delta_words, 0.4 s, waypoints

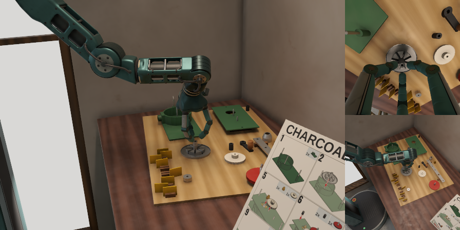R 47 491 1062, 6 100 -1, 43 -3 -90, 25, tips 0 -21 152, 18 10 152, -18 10 153. Base. Camera 562, -2 37 93, 100 5 0

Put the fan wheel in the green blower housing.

R left 1 down 2 cw 7 tipleft 3 open 1i500500500m500500500 B500500500
